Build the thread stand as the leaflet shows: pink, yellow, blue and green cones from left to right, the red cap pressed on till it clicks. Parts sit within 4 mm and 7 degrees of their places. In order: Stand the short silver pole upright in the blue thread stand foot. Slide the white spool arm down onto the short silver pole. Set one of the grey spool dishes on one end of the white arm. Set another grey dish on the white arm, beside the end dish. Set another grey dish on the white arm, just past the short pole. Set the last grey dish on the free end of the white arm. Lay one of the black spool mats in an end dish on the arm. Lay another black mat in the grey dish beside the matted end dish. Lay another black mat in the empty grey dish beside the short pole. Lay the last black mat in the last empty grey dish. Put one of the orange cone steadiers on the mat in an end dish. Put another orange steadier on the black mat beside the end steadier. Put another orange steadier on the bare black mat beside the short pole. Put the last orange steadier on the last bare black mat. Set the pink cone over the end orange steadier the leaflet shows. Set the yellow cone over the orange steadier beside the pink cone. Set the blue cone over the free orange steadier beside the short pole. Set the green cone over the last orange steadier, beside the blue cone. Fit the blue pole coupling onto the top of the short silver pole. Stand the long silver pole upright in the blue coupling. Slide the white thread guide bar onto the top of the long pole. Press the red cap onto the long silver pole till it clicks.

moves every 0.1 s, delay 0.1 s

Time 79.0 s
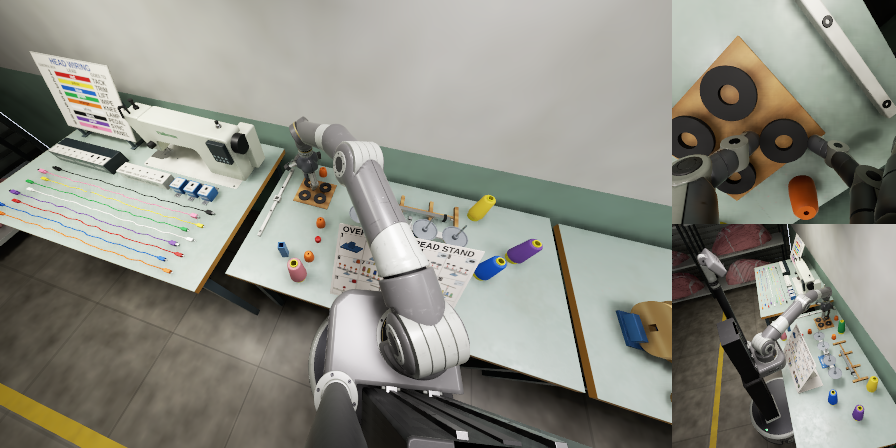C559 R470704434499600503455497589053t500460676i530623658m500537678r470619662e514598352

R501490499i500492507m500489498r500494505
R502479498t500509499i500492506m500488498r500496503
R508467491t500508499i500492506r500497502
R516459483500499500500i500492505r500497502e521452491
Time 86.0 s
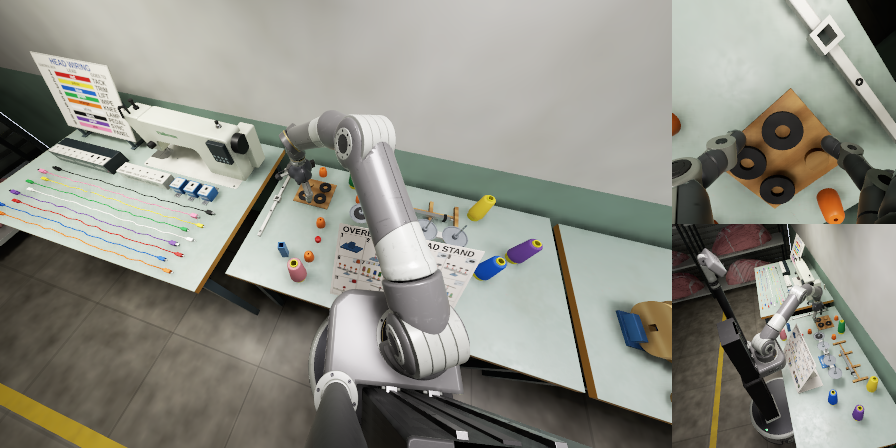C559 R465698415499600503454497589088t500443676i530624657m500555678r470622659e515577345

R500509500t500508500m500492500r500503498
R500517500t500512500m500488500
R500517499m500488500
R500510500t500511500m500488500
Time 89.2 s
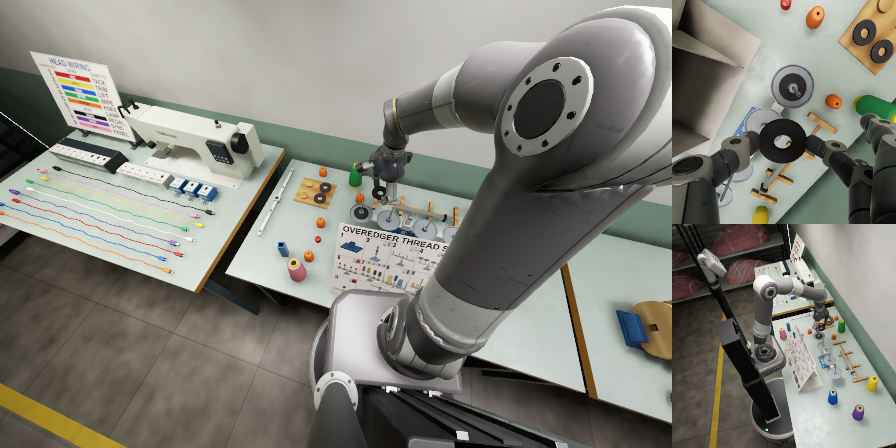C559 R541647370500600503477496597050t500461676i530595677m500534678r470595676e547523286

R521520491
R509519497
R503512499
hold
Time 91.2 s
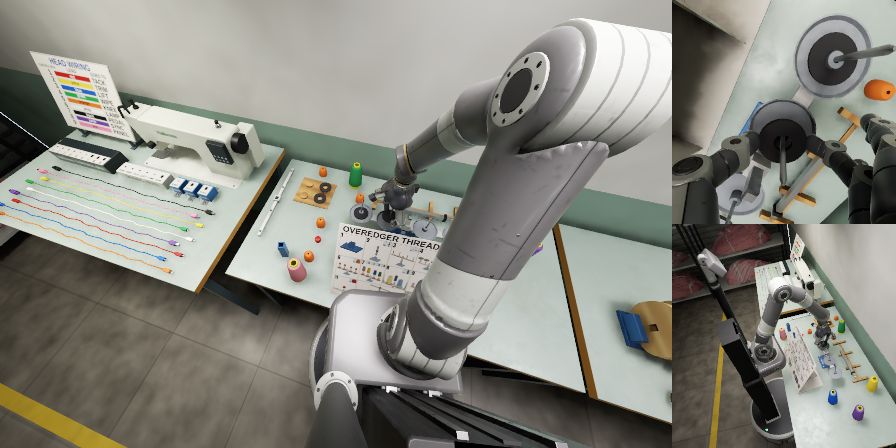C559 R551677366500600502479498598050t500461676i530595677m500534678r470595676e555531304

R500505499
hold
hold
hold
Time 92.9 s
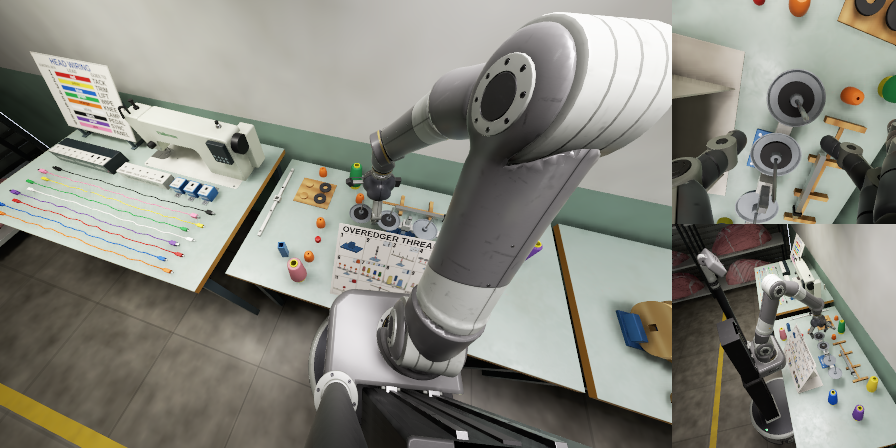C559 R529666371502600502515497599087t500444676i530620661m500554678r470621660e543528300

R449507527500527501500i500504496m500501500
R452509529500527500500r500502498
R455512532501527500500r500503497
R457515534501527501500r500504496
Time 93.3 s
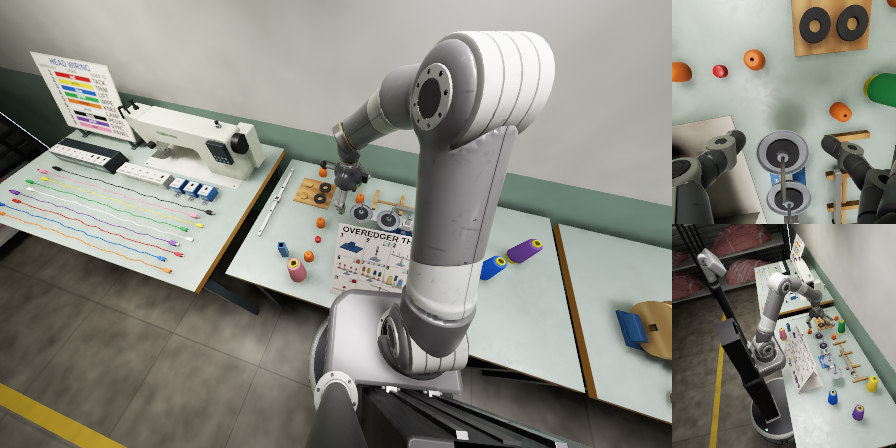C559 R507670384503600501554497584088t500443676i530624657m500555678r470622660e533536313

R460518536501527501500
R462521538502527500500
R465526537502527500500
R469530535501526501500
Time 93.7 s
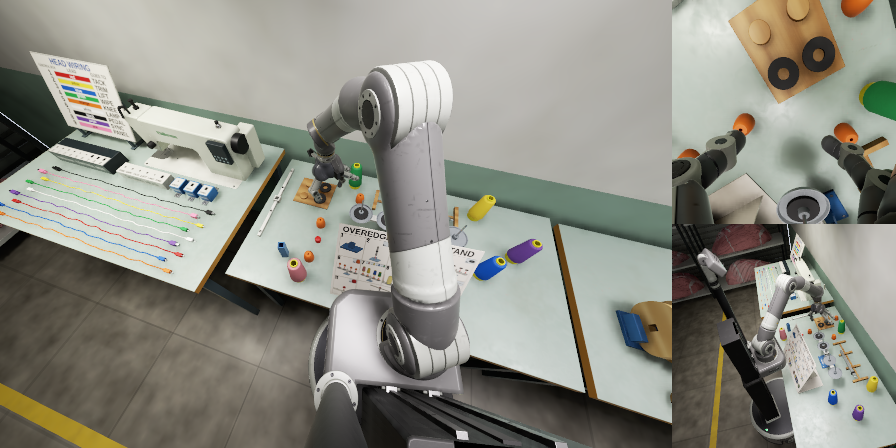C559 R492678398503600501581497559088t500443676i530624657m500555678r470622660e523546324

R477536529501522501500e480538526
R485539521502518500500e485535522
R492533511502511500500e490525514
R498523505501504501500e495514508
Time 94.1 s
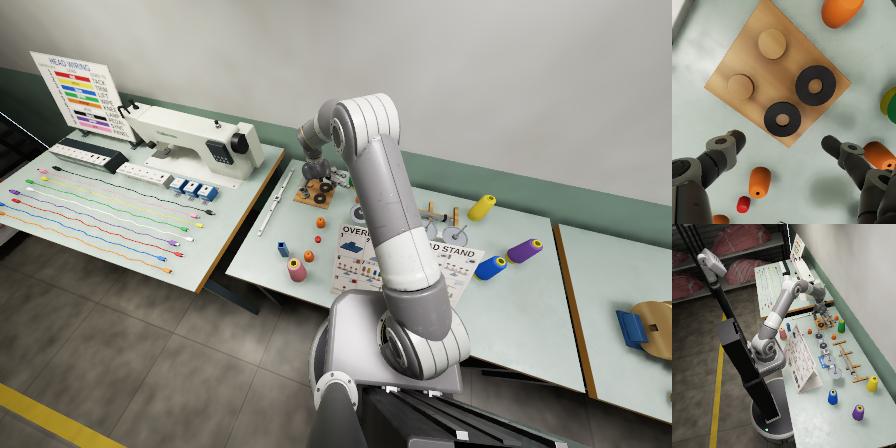C559 R483695409504600500595496530088t500443676i530624657m500555678r470622660e512565337

R501511501e499505503
Re501500500
R501500500
R501499500501500500500
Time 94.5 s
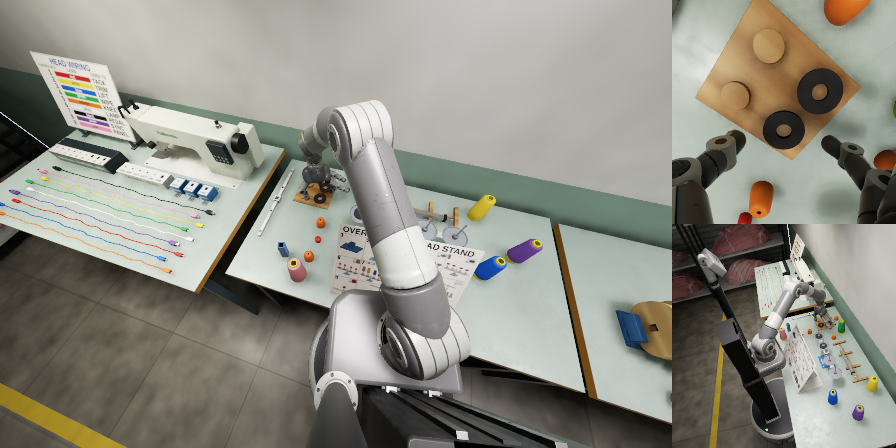C559 R483698410503600500596497529088t500443676i530624657m500555678r470622660e511567338

R501500500
hold
R500502500t500504500m500496500r500503497
R500509500t500512500m500488500
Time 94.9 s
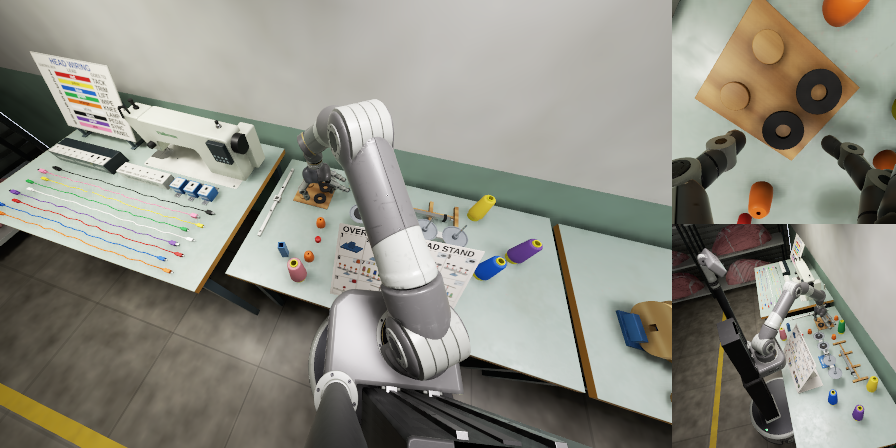C559 R483698410503600501596497529088t500443676i530624657m500555678r470622660e511567338

R500516500t500512500m500488500
R500516501t500512500m500488500
R500511501t500512500m500489500
R500505500t500502500i500499501m500496500r500503497
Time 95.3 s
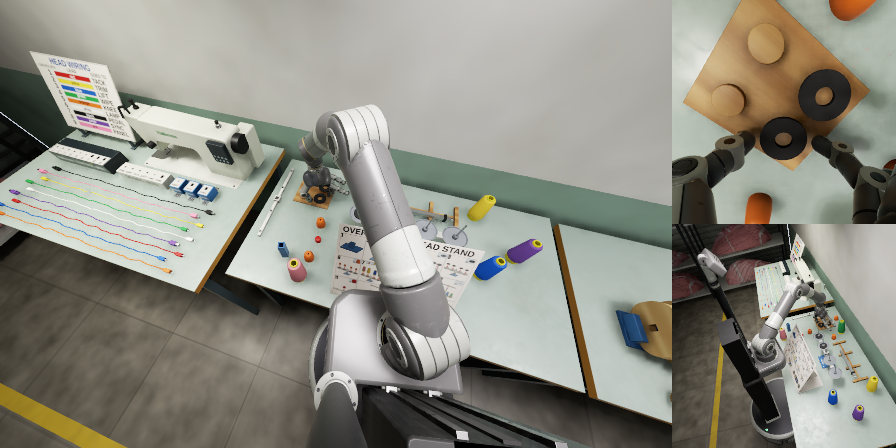C559 R483704410503600501596497529059t500457676i530624657m500540678r470621660e510571340

Rt500502500i500501500m500498500r500504497
Rt500502500m500497500
Rt500505499i500497503m500493498r500502498
Rt500508499i500493506m500488498r500495504
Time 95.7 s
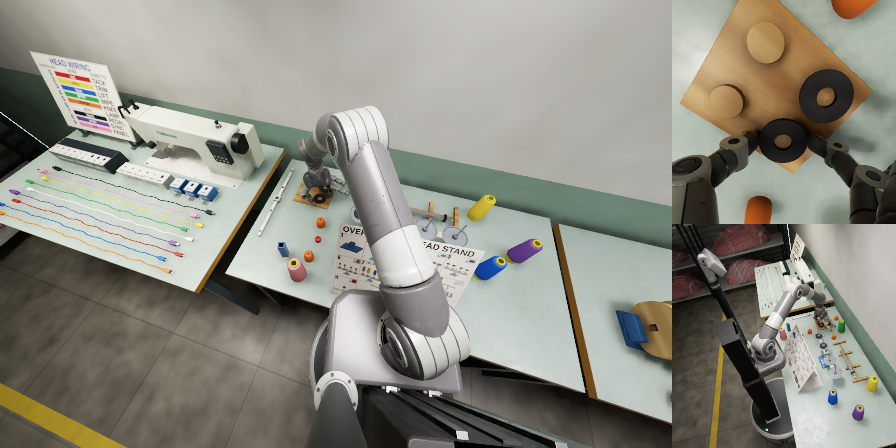C559 R483704410503600501596497529054t500459676i530625657m500537678r470623658e510571340

Rt500508498i500493506m500488497r500493506
Rt500509499i500492506m500489498r500492506
R500498500i500492506m500489498r500492506
R501489499i500492506r500492506
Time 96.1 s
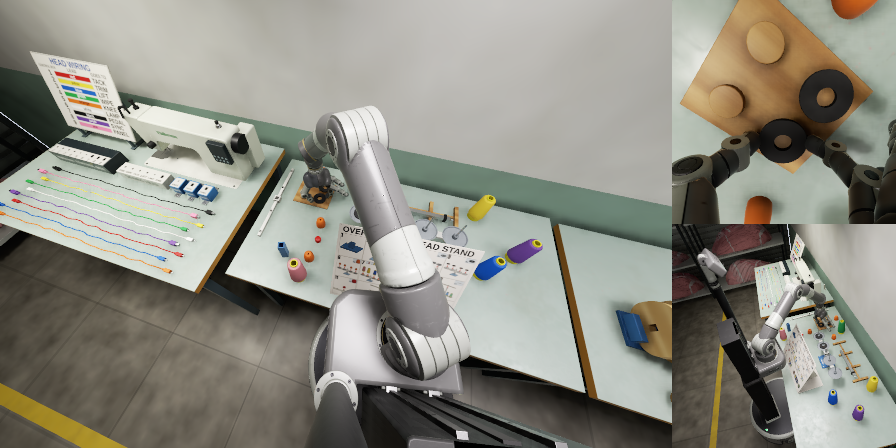C559 R483704410503600501596497529050t500461676i530615665m500535678r470615665e510571340

R502479498i500492505r500492505
R507467494i500492505r500492505
R513459488t500507499i500492505m500489498r500492505
R521453483500498500500t500506499i500492505m500490498r500492505
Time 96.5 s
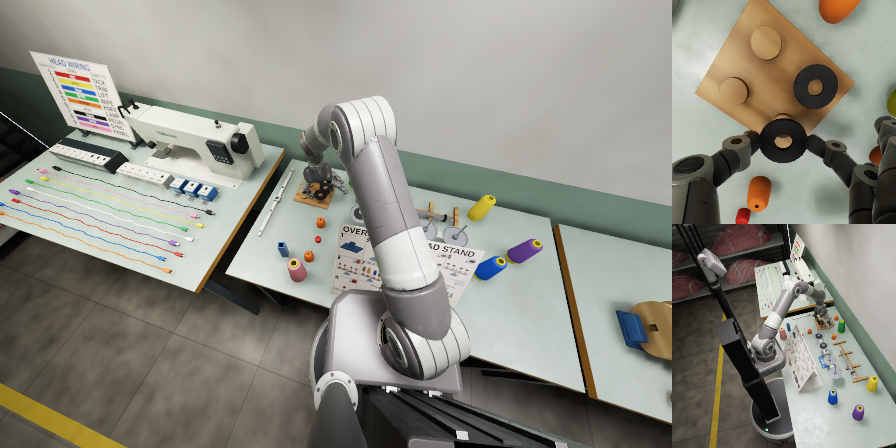C559 R486691407503600502596497529050t500462676i530605671m500535678r470605671e513560334

R528453478499496500500m500491498
R533456476499495500500i500497501r500497501
R536460476499494500500i500499500
R540463475499494499500i500499500r500499500
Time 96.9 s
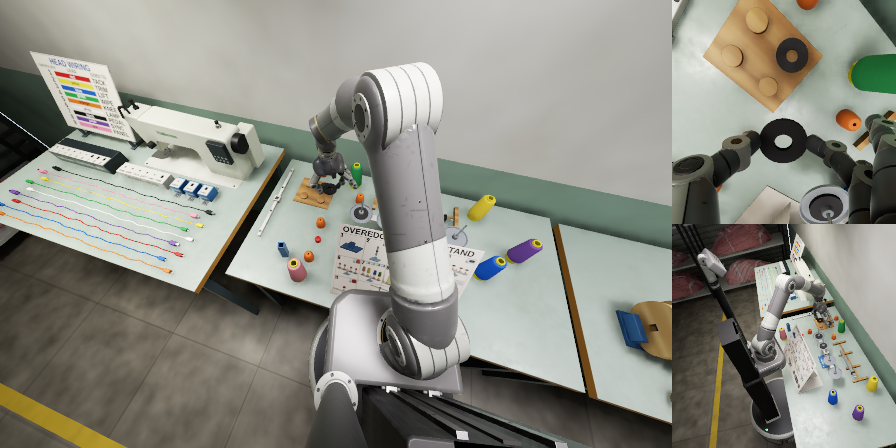C559 R499671397502600502593497536050t500461676i530599675m500535678r470599675e523543321

R543465475499494499500i500497501r500497501
R544468476499494499500
R546471476498494500500i500497501r500497501
R548473476498494500500
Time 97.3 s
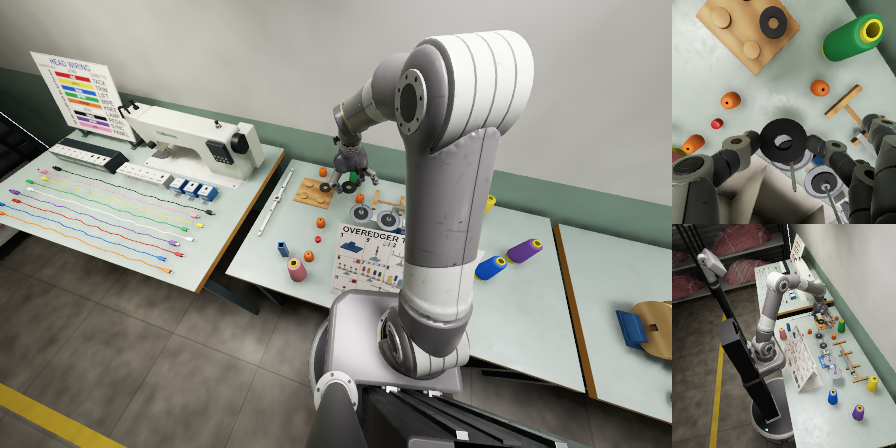C559 R516659388502600503590497544050t500461676i530596676m500535678r470597675e531533309

R550475477499493499500
R552478477499493499500
R553481476499494499500
R553485477499494500500
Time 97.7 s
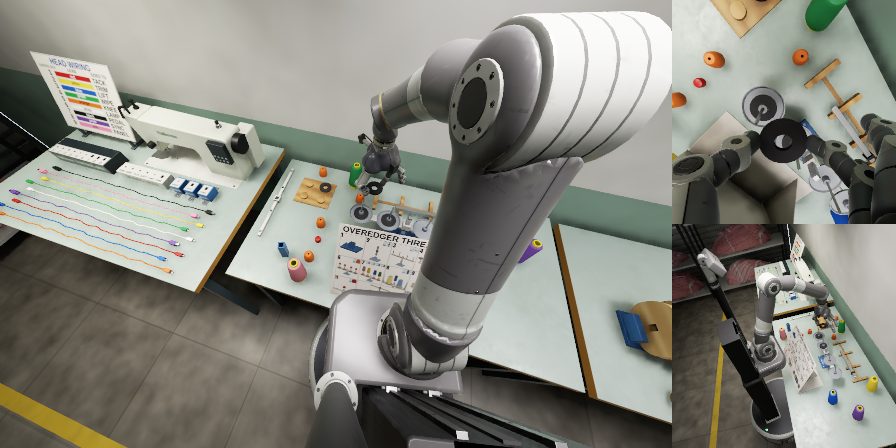C559 R538648377502600502585497552050t500461676i530595676m500535678r470595676e539526294

R553487477499494500500
R555491477499494499500
R555496476499494499500
R554502476499494499500
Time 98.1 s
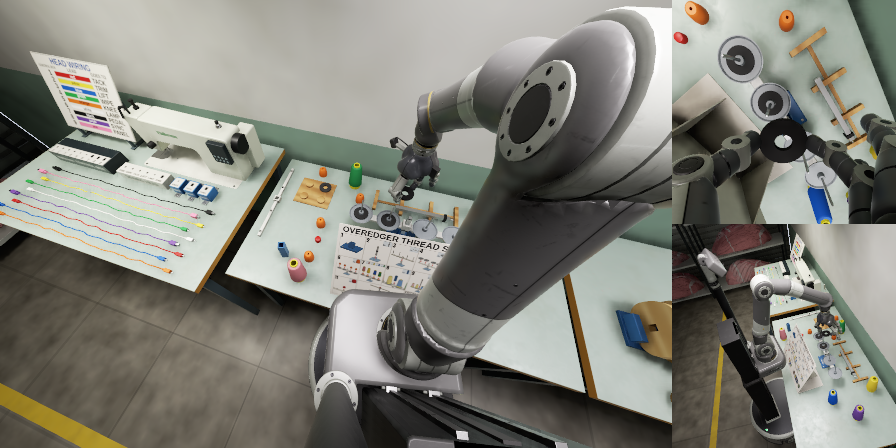C559 R564643365502600502579497561050t500461676i530595676m500535678r470595676e545522282

R552508477499494499500
R543518479499496500500
R532525484500498500500
R518525490500499499500
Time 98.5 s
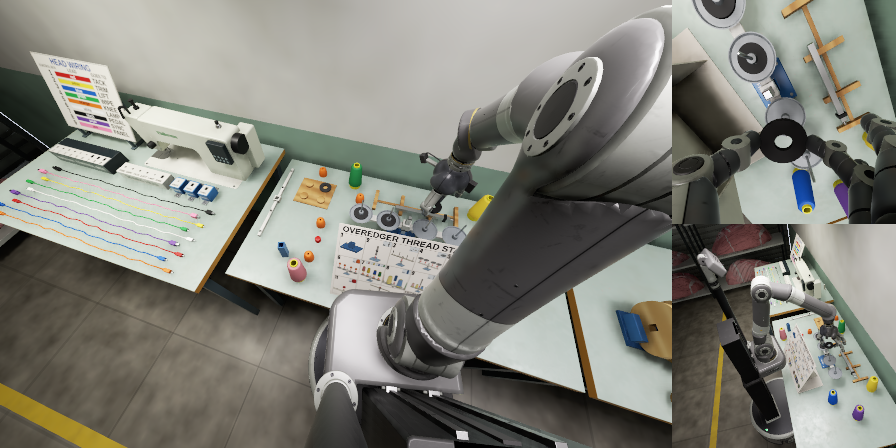C559 R583650356501600502575498566050t500461676i530595676m500535678r470595676e549522282

R507520496
R501511499
hold
hold
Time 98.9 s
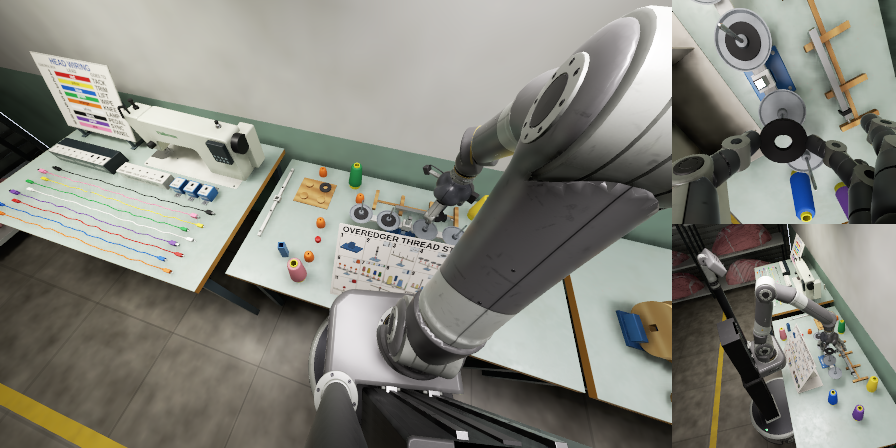C559 R585656355502600502575497567050t500461676i530595676m500535678r470595676e550523285

hold
hold
R500508501
R500517501499500500500
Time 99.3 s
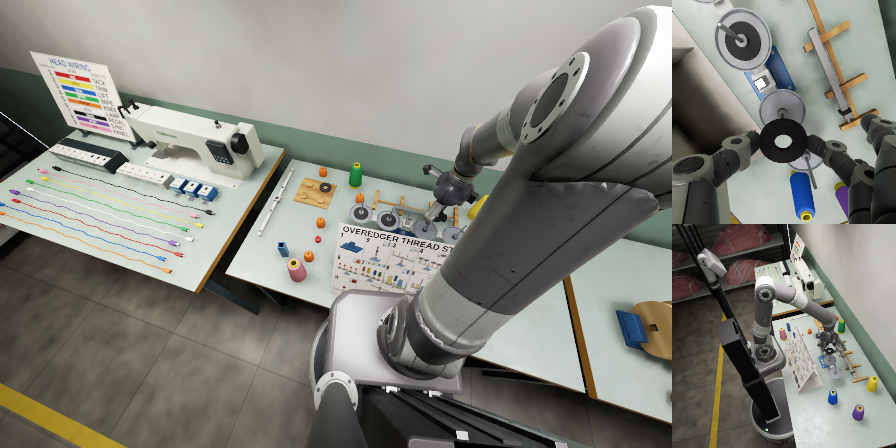C559 R585657355503600502575497567050t500461676i530595676m500535678r470595676e550524286

R500522501
R500524500
R500526499
R500528500
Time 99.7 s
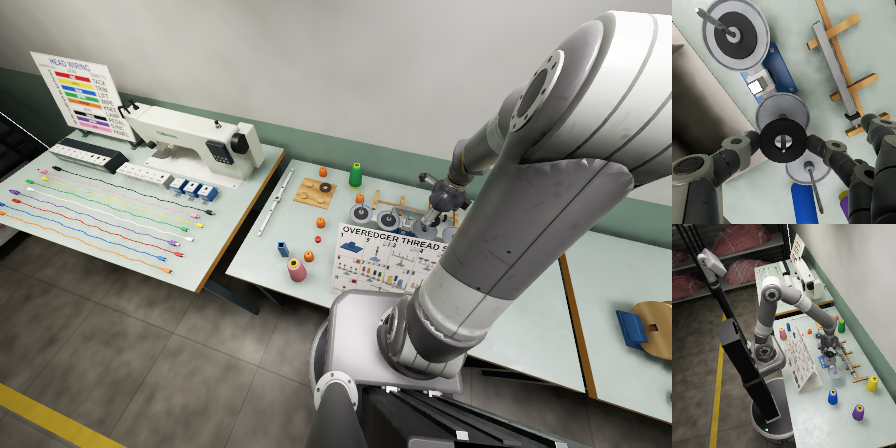C559 R585666355502600501575498567050t500461676i530595676m500535678r470595676e552526292

R500527500
R500523500
R500517500
R500511500
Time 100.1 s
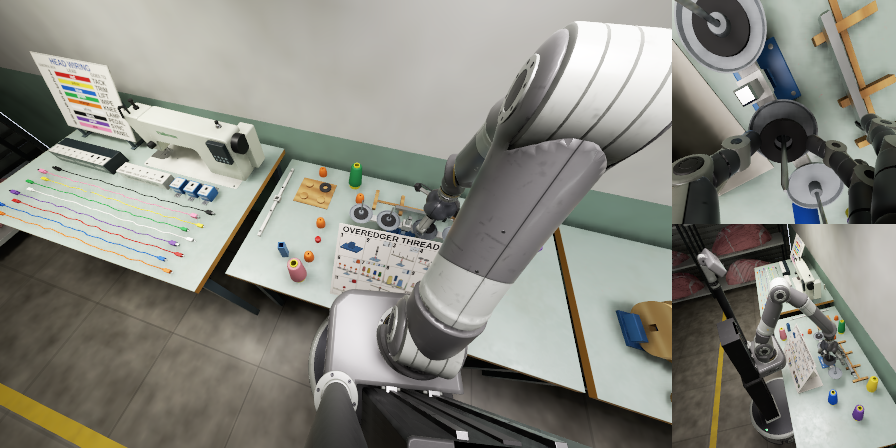C559 R585678355502600501575498567050t500461676i530595676m500535678r470595676e555530302

R500505499
hold
R500501500
hold
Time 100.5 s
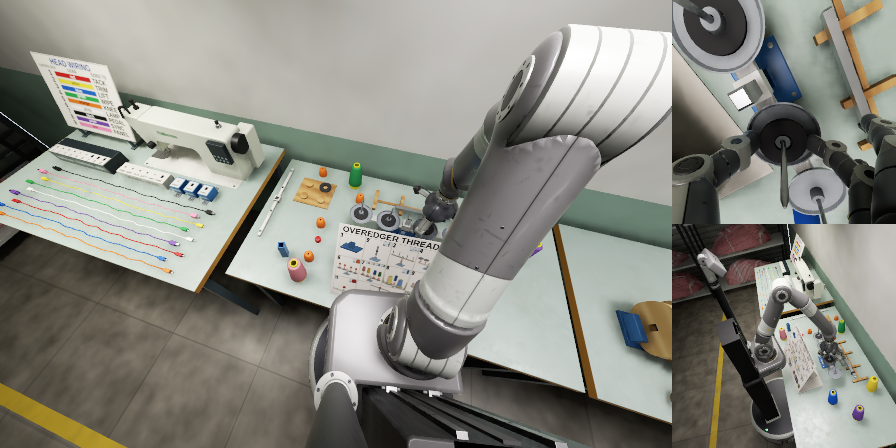C559 R585679355502600501575498567050t500461676i530595676m500535678r470595676e556531303

hold
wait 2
R500500500t500503499m500495499
R500499500t500501500m500499500
R500499500t500499500m500501500
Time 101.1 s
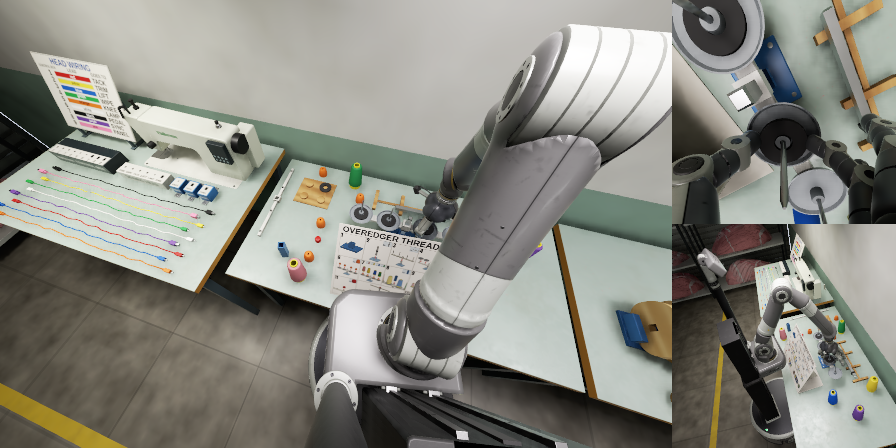C559 R585679355502600501575498567051t500461676i530595676m500536678r470595676e556531303

R500497500t500497500m500502500
R500488500t500496500m500503500
R497478501t500492500i500507497m500507500r500507497
R487469504t500486500i500518490m500515500r500518490
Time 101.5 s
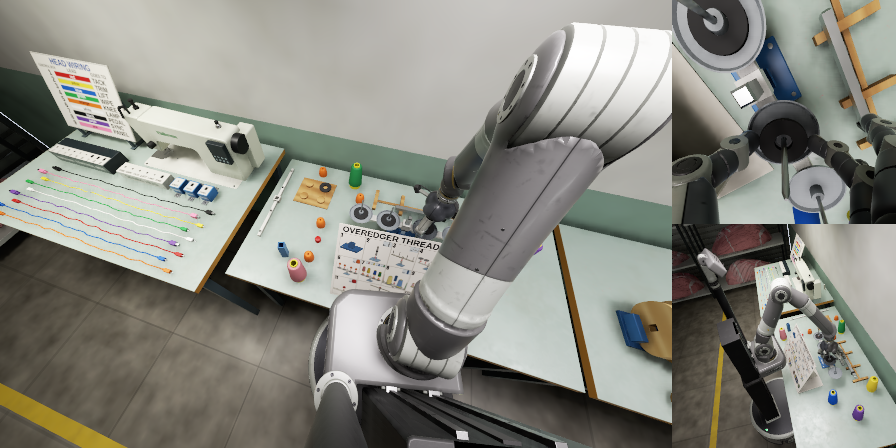C559 R585676355502600501575497567057t500458676i530595676m500539678r470595676e554528298

R476464510t500485500i500520488m500516500r500520488
R465465517500499500500t500489500i500518488m500511500r500518488
R457469523i500513490r500513491
R454475529499499500500i500509493r500508493
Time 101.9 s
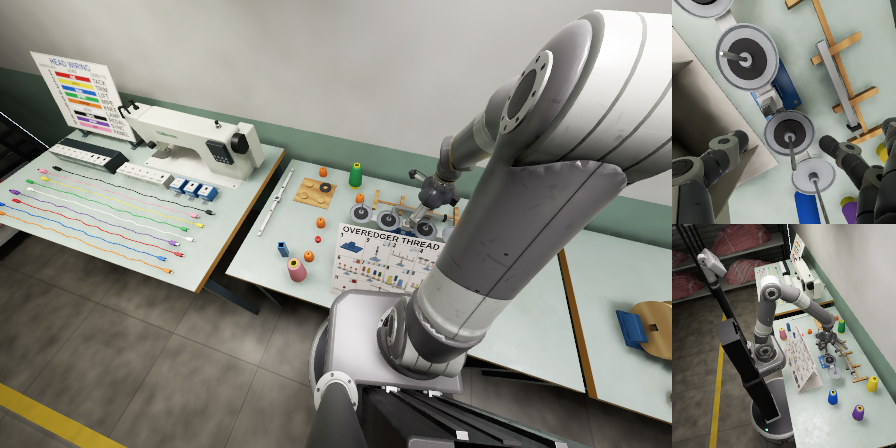C559 R575662359503600502574497567085t500445676i530615665m500553678r470615664e549525291

R454479533499498501500r500504496
R454483535500498501500r500503497
R455486537i500501499r500503497e494506517
R455489538500499500500r500503497
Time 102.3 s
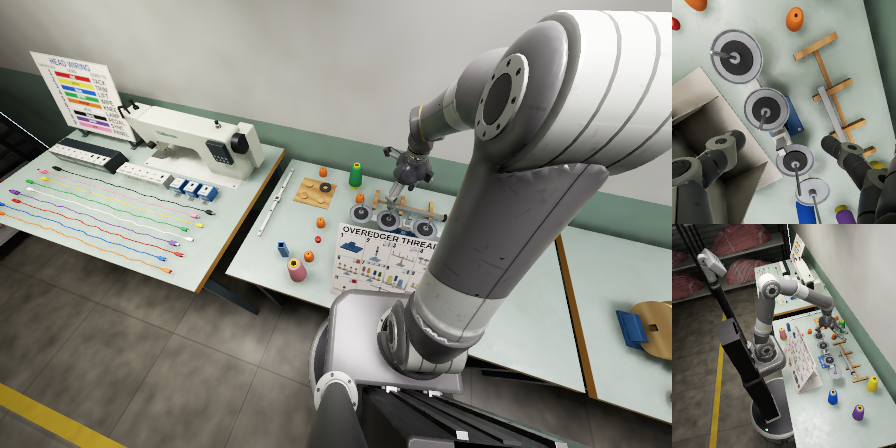C559 R555652373502600501573497568088t500443676i530624657m500555678r470620661e543525293

R455491539r500503497
R455494540501498501500r500503497
R455496540r500503497
R456500540r500503497
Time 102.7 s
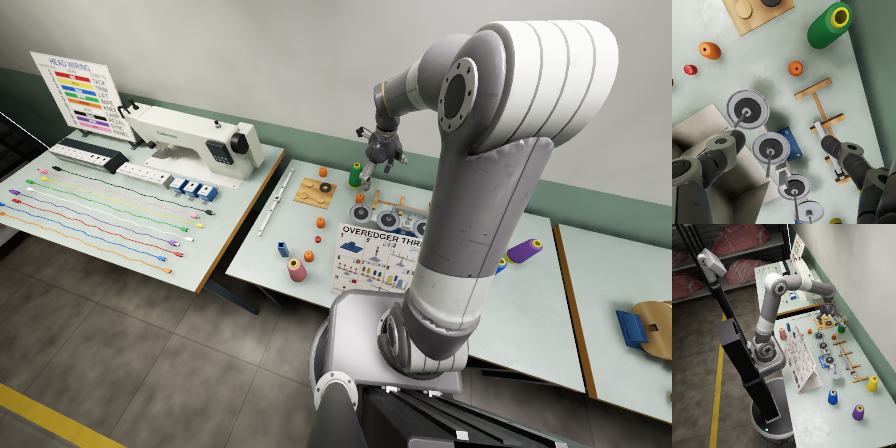C559 R533648393502600501572497570089t500443676i530625657m500555678r470618663e538532308

R455503540501498500500r500504497
R455508539
R455514537
R457523534501499501500r500505496
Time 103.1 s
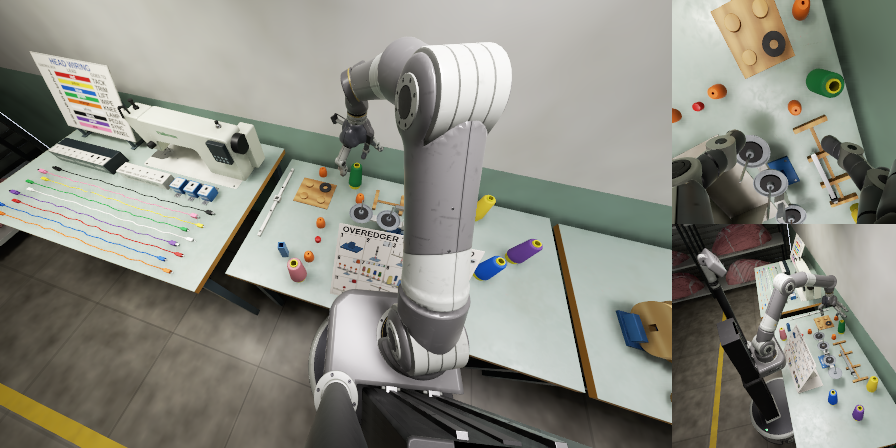C559 R513650411503600501570497571089t500443676i530625657m500555678r470619662e529544323

R459530530501498501500r500505496
R464539524
R469547518501499500500r500502498
R477553513501499500500r500502498
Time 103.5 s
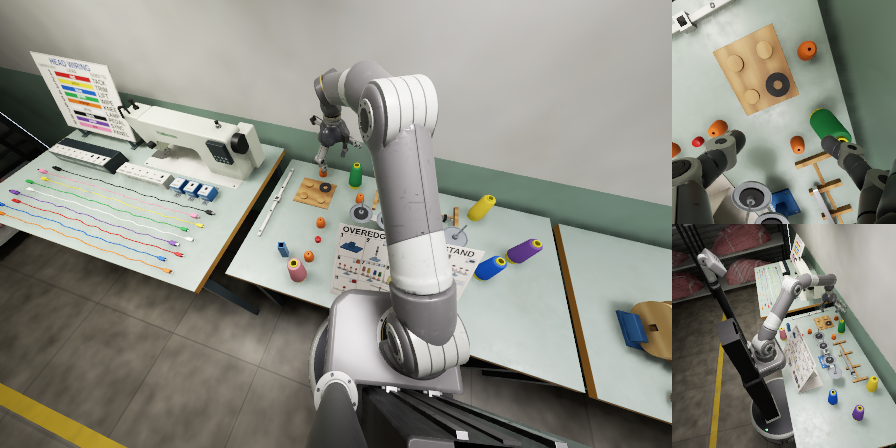C559 R497662422502600501569498572089t500443676i530625657m500555678r470623659e523556334

R484556509
R491554505r500503497
R495549502
R499538501
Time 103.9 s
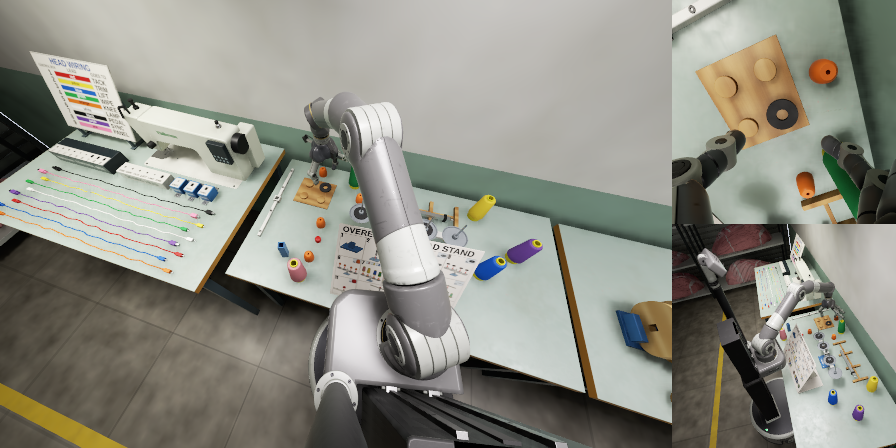C559 R489688426503600501568497573089t500443676i530625657m500555678r470622659e516574344

R501525500
R502511500r500504496
hold
R501500500
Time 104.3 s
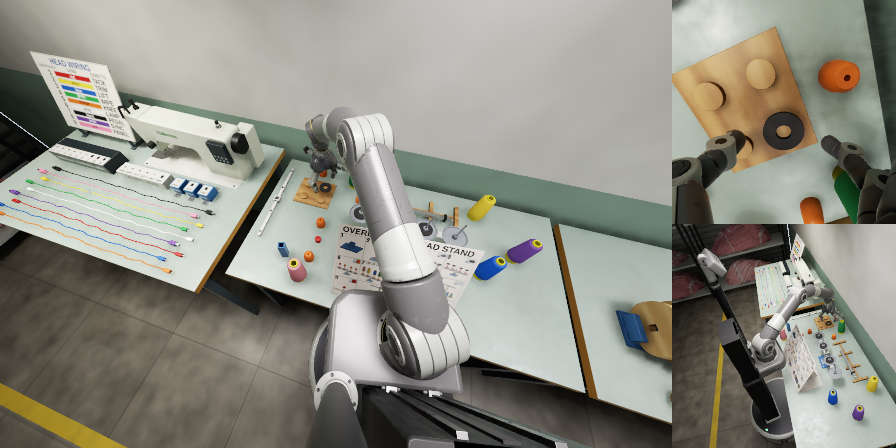C559 R489698426502600502568497573089t500443676i530625657m500555678r470622659e515578345

hold
R500502500t500504500m500496500r500503498
R500509500t500511500m500488500
R500516500t500511500
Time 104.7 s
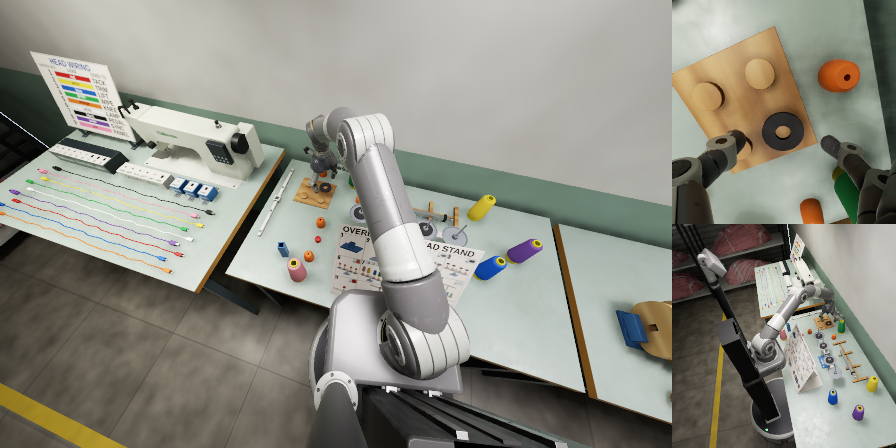C559 R489698427502600502569497573085t500444676i530625657m500553678r470623658e515578346

R500516500t500511500m500488500
R500511500t500512500m500489500
Rt500510500m500495500
R500501500t500505500m500495500
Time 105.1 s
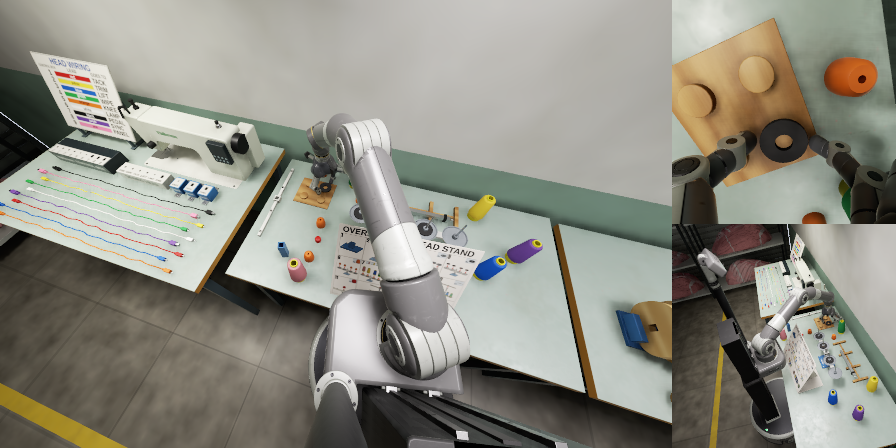C559 R489704426502600502569497573055t500459676i530625657m500538678r470625657e515582347

Rt500502499m500497499
Rt500504499i500496503m500491498r500497503
Rt500507498i500493506m500487497r500493506
Rt500508498i500493506r500493506
